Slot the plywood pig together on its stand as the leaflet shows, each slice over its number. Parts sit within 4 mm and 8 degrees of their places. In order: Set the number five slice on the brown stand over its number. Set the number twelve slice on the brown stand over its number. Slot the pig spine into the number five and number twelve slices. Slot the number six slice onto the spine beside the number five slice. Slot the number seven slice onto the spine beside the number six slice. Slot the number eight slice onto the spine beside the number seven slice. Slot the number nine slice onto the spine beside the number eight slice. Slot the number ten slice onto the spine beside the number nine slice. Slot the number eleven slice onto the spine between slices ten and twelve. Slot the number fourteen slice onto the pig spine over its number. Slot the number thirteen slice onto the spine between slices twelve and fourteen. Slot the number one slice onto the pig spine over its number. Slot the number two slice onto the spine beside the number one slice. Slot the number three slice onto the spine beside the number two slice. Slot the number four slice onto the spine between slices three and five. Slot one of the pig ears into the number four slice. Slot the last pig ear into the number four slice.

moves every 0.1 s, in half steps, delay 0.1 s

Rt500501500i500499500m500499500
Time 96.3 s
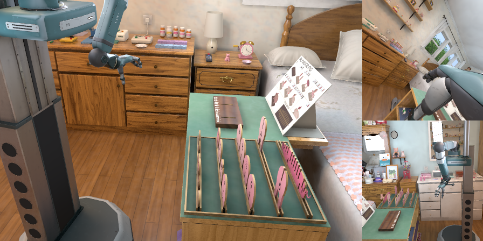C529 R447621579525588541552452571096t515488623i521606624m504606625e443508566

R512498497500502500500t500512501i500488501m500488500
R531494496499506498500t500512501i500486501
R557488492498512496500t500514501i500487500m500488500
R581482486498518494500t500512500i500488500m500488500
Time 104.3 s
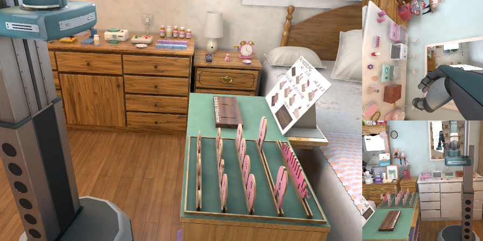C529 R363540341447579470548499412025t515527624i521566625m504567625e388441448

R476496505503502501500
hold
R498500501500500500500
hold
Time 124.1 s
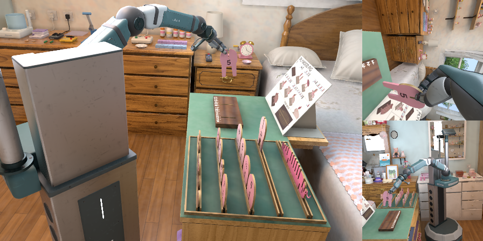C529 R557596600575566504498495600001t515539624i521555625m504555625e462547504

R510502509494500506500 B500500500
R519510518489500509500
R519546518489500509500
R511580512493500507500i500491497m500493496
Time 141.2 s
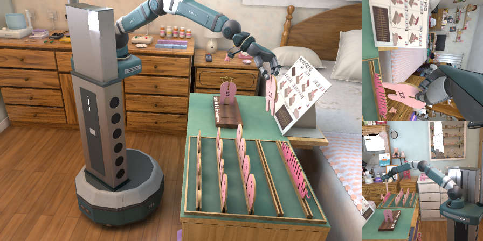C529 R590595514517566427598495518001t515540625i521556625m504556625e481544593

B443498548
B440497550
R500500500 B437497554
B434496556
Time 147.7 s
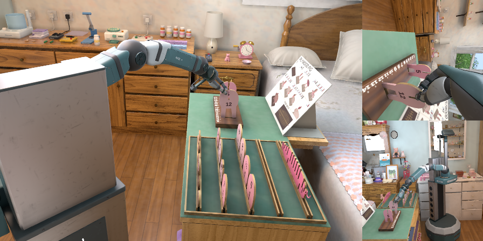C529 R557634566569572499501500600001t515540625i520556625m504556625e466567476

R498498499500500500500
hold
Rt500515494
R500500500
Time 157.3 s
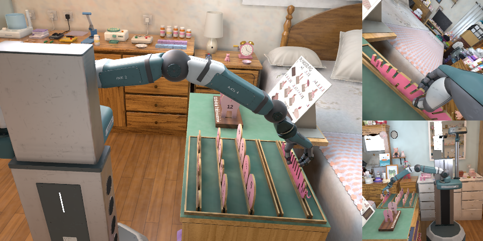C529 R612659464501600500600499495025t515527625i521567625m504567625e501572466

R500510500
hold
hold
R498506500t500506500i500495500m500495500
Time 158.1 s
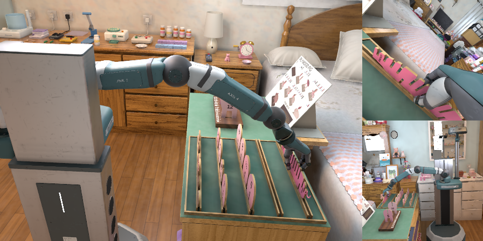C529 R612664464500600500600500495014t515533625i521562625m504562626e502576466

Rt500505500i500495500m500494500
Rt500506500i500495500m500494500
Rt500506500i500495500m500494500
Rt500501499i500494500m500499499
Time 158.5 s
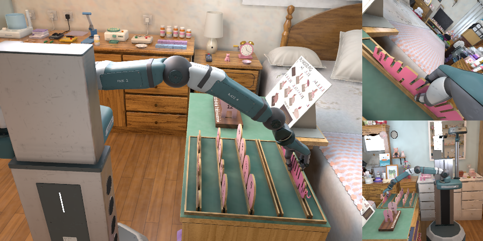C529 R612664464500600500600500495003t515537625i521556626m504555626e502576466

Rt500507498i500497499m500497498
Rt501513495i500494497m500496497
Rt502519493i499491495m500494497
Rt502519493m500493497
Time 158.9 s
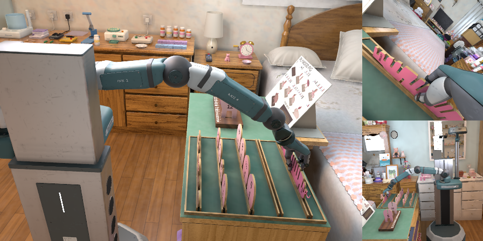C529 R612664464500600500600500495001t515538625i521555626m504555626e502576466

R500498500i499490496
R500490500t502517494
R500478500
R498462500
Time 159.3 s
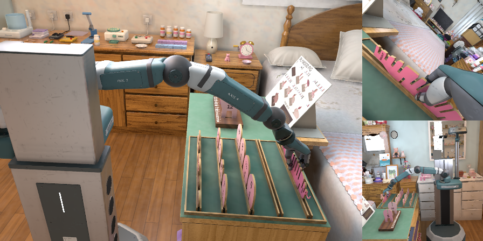C529 R612663464500600500600500495001t515539625i521555625m504555626e502576466

R500448500
R500426500
R500410500
R496398499
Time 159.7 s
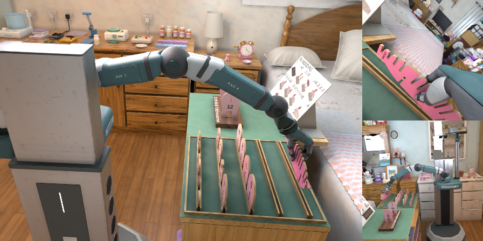C529 R612651464500600500600500495001t515539625i521555626m504555626e500569466

R489400498
R467410495500502500500
R442424493
R419446489500502498500
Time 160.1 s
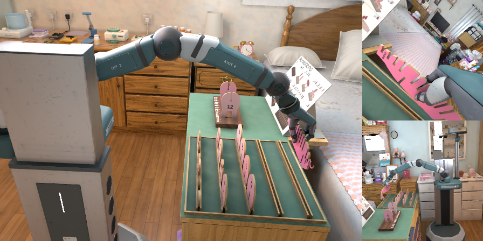C529 R607632464501600500600499494001t515539625i521555626m504555626e495555466

R407464487
R400474486498502500500
R400476484498502500500
R400476482498502498500
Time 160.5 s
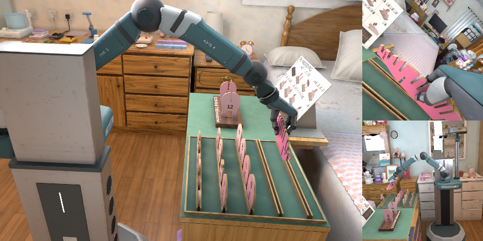C529 R588624461502600499600497493001t515539625i521555626m504555626e481535466

R404476481498502498500
R414478484498502500500
R433480489498502500500
R464488492
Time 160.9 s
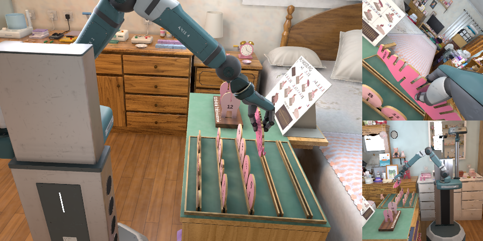C529 R569619458504600498600495492001t515539625i521555626m504555626e465521465

R487496496
hold
hold
Rt500517494i500489496
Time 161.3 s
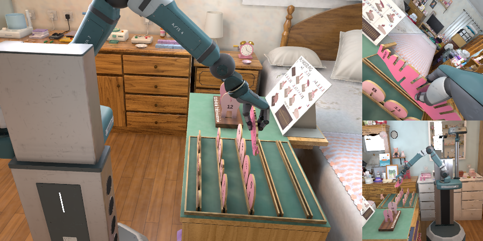C529 R566618457504600497600496491001t515539625i521555626m504555626e461519465

B504500501
B512500501
B522500501
B531500501
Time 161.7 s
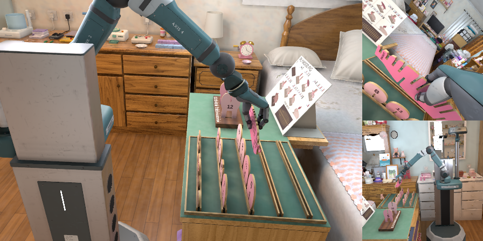C529 R566618461504600498600496492001t515539625i522555626m504555626e461519468

B539500501
B546500501
B553500502
B559500504
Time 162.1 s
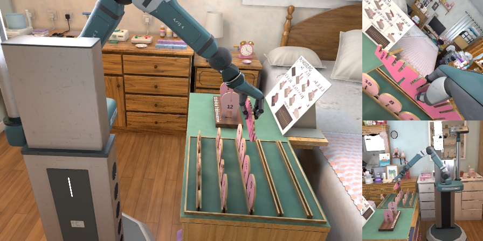C529 R566618479504600498600496493001t515539625i522555626m504555626e462519483

B564500505
B568500506
B571500506
B573500507
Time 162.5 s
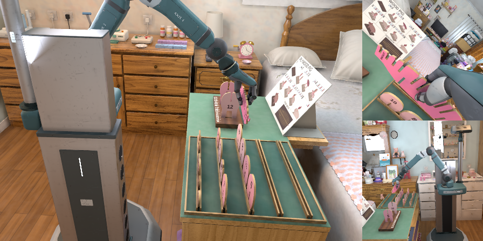C529 R567618508504600498600496494001t515539625i522555626m504555626e462519510

B573500507
B573500507
B571500507
Rt501517494i498489495 B567500506
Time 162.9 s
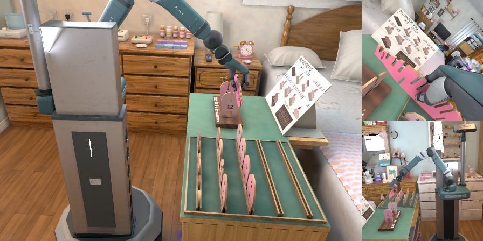C529 R566618541504600498600496496001t515539625i522555626m504555626e461519541

B563500506
B558500505
B552500505
B544500504
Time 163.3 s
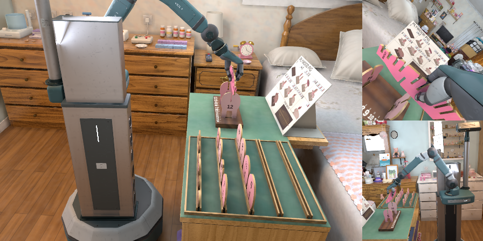C529 R565618570504600498600496497001t515539625i520555625m504555626e460519569

B537500504
B529500503
B520500502
B511500501
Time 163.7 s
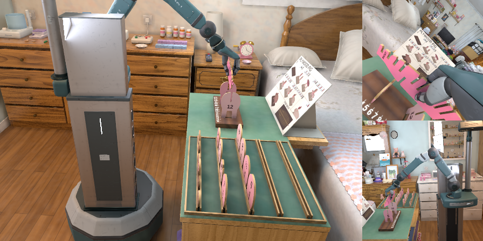C529 R565618586504600498600496498001t515539625i520555625m504555626e460519585

hold
hold
R500500500
hold
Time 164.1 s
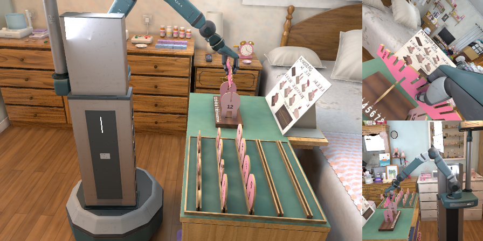C529 R565618587504600498600496498001t515539625i520555625m504555626e460519588

hold
hold
R510512503500498502500
R519524506498496504500
R519532506
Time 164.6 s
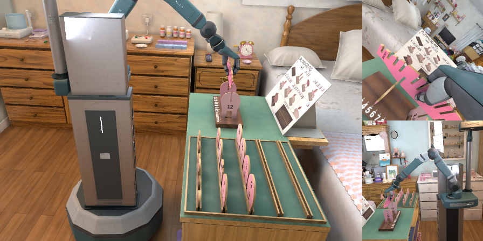C529 R566620588503600498600497499001t515539625i520555625m504555626e461519588

R508528503
R502516500
hold
hold
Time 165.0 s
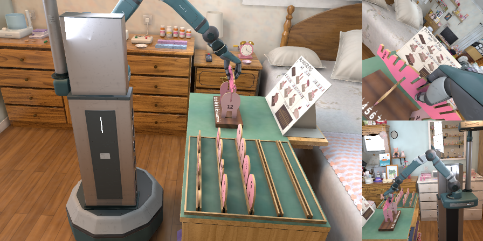C529 R568625588502600497600498500001t515539625i520555625m504555626e465522588

hold
R500500500
R500504500
R500514500
R498524500
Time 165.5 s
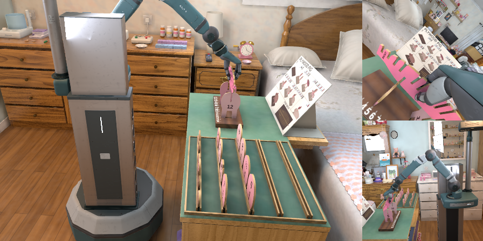C529 R568625588503600497600497500001t515539625i520555625m504555626e465523588

R500528500
R500528500
R500528500
R498526500
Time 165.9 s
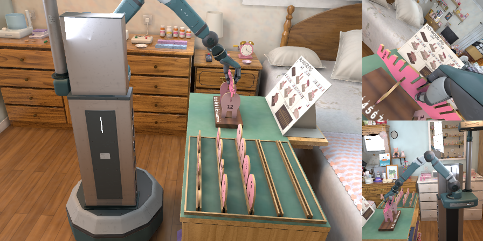C529 R568631588502600497600498500001t515539625i520555625m504555626e468524588

R498516500
R500504500
hold
hold
R500502500
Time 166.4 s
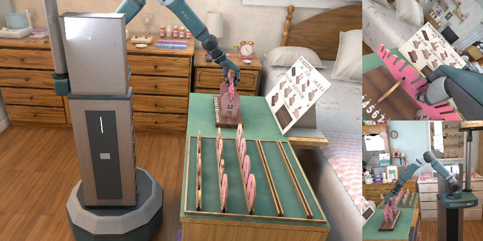C529 R568634588502600497600498500001t515539625i520555625m504555626e470526588

R500504500
R500506500
R500508500
R500510500
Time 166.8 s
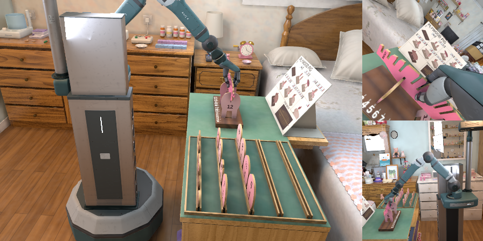C529 R568635588503600497600497500001t515539625i520555625m504555626e470526588

R500510500
R500510500t500517494
R500508500
R500506500
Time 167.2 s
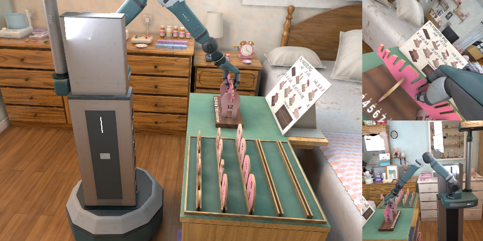C529 R568637588502600497600498500001t515539625i520555625m503555626e471527588

hold
hold
hold
R498504500
R498512500
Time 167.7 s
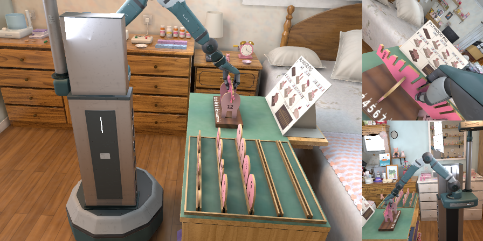C529 R568638588502600497600498500001t515539625i520555625m503555626e472528588

R500522500
R500528500
R500530500
R500530500
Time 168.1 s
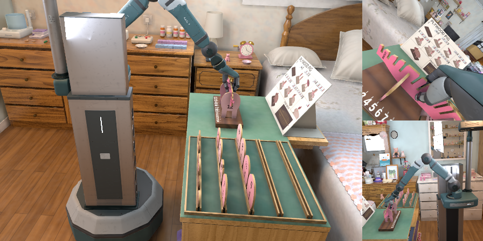C529 R568643588502600497600498500001t515539625i520555625m503555626e474529588

R500528500
R500520500
R498510500
R498504500
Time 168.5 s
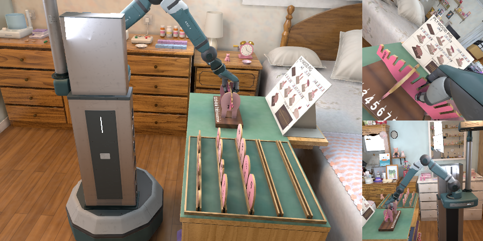C529 R568648588502600497600498500001t515539625i520555625m503555626e476532588

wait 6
Rt500508497i500494498m501496498
Rt500499500i500499500m500499500
Rt500498500i500502500m500502500
Rt500496500i500504500m500504500
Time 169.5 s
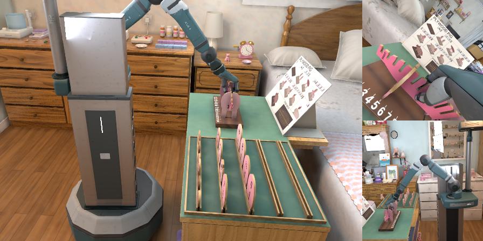C529 R568648588503600497600498500003t515538625i520556626m504555626e477532588

Rt500490500i500511500m500511500
Rt500488499i500512499m500511499
Rt500492500i500507500
Rt500497500m500503500
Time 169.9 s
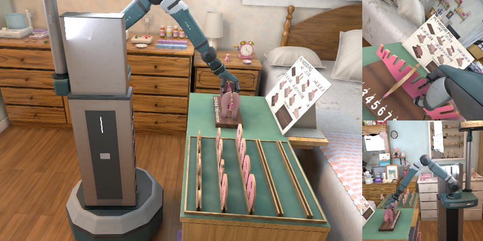C529 R568648588502600497600498500023t515528625i520567625m504566625e477532588

Ri501499500
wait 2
R500498500
R500484502498498500500
R500464502
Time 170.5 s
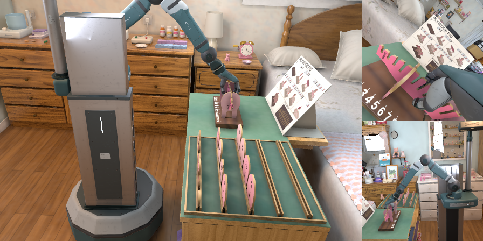C529 R568648588502600497600498500026t515526625i521567625m504568626e477532588

R498438502498498500500
R498414502
R502410502496496498500
R508426499491488495500
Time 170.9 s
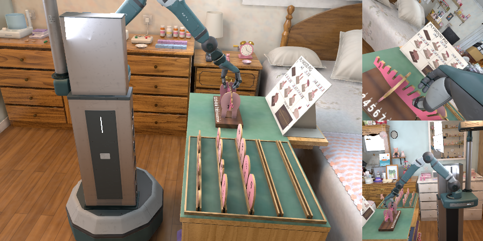C529 R568633589503600496600497502025t515526625i521567625m504567626e471527588

R514452495485482491500
R517476488479478490500
R517494486477476490500
R517500486475476488500
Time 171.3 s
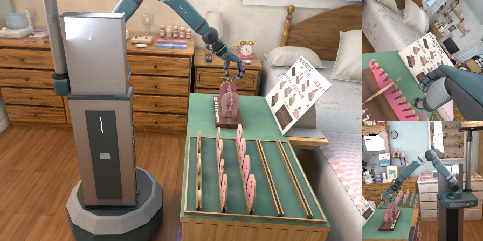C529 R571625587510598485598492516025t515526625i521567625m504567626e466523588

R517500486475476488500
R515498485475478488500
R515498485475478488500
R517500484473478488500
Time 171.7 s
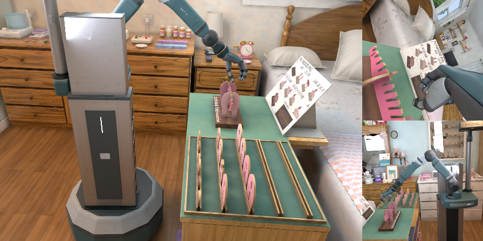C529 R575624583522593470593489534025t515526625i521567625m504567626e467524588

R517500484473478488500
R517500484473480488500
R515500485473480488500
R515500485471480489500
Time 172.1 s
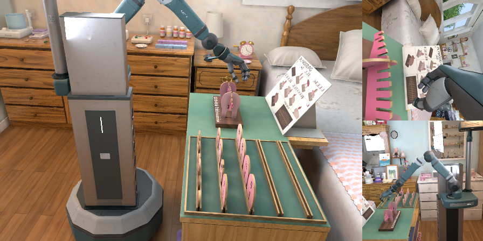C529 R579624579535583457586490551025t515526625i521567625m504567626e468525588

R515498487471482489500
R515498487471482489500
R513500487473484490500
R511502489477486492500
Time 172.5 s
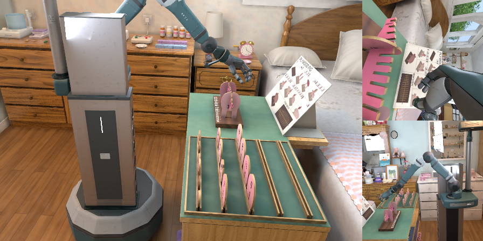C529 R582623576548570447577496563025t515526625i521567625m504567626e470526587

R507502491483492494500
R504500496492496497500
hold
hold
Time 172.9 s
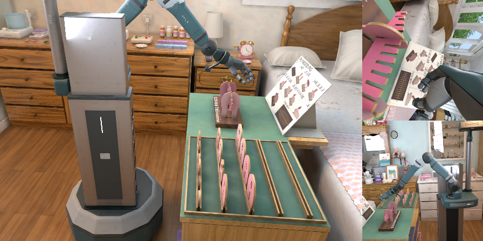C529 R584623574553563443574500568025t515526625i521567625m504567626e472527587

hold
B501500497
B504500490
B508500478
R500500500 B512500466
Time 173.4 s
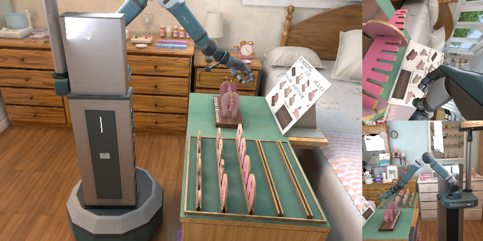C529 R584623572552563442575499566025t515526625i521567625m504567626e472527587

B516499454
R500500498 B519499444
B522499436
B525498430
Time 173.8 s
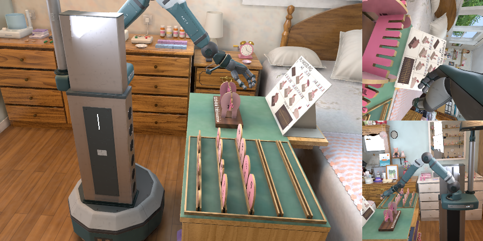C529 R582623556543563435583500555025t515526625i521567625m504567626e473527586

R499500498 B527498423
B528498421
B528498420
B529498418
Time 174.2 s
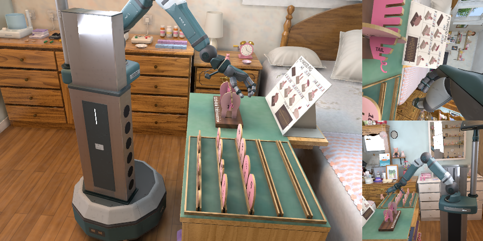C529 R574623531528563427594500535025t515526625i521567625m504567626e474528584

B528498420
B527498424
B524498430
B522498438
